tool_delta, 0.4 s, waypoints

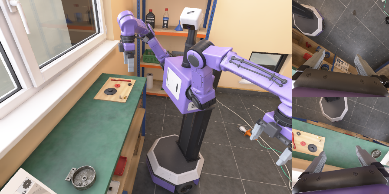R -81 355 806, 0 100 0, 29 0 -96, 94. L 415 446 361, 0 100 0, 29 0 -96, 94. Base. Camera 1528, 1 57 82, 100 -2 0

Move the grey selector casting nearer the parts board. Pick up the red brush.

R497497501500500500500 L495499500500500500500 B500500390
